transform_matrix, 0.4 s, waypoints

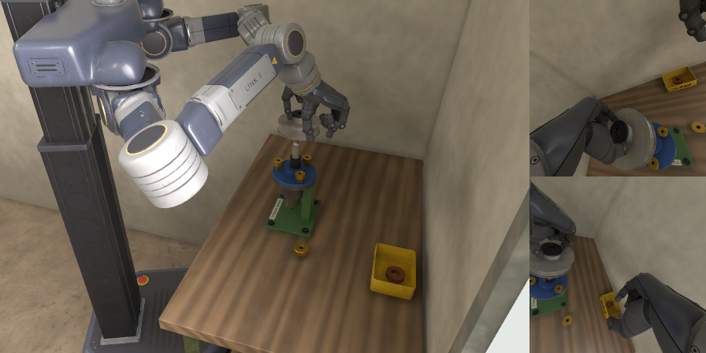R 464 -224 386, 0 0 -100, 95 31 0, 17, tips 14 24 125, 15 70 126, 7 43 74, -10 41 66, -22 40 60. L 463 -23 329, 0 0 -100, -100 0 0, 20, tips 15 -22 124, 14 -70 125, 7 -45 63, -10 -43 56, -22 -42 51. Base. Camera 248 -970 821, 11 81 -58, 99 -12 2
right matrix: -0.312 0.950 -0.005 0.464 0.950 0.312 -0.001 -0.224 0.001 -0.005 -1.000 0.386; gripper: 0.017; thumb: 0.014 0.024 0.125; index: 0.015 0.070 0.126; middle: 0.007 0.043 0.074; ring: -0.010 0.041 0.066; little: -0.022 0.040 0.060
left matrix: 0.002 -1.000 -0.003 0.463 -1.000 -0.002 0.002 -0.023 -0.002 0.003 -1.000 0.329; gripper: 0.020; thumb: 0.015 -0.022 0.124; index: 0.014 -0.070 0.125; middle: 0.007 -0.045 0.063; ring: -0.010 -0.043 0.056; little: -0.022 -0.042 0.051
base: 0.000 0.000 0.000

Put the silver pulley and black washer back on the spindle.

right matrix: -0.312 0.950 -0.004 0.464 0.950 0.312 -0.002 -0.224 0.000 -0.004 -1.000 0.386; thumb: 0.014 0.024 0.124; index: 0.016 0.069 0.126; middle: 0.007 0.044 0.073; little: -0.021 0.040 0.060
left matrix: 0.003 -1.000 -0.002 0.458 -1.000 -0.003 0.001 -0.037 -0.001 0.002 -1.000 0.325; gripper: 0.005; thumb: 0.016 -0.050 0.115; index: 0.019 -0.042 0.115; middle: 0.007 -0.044 0.063; little: -0.022 -0.042 0.050
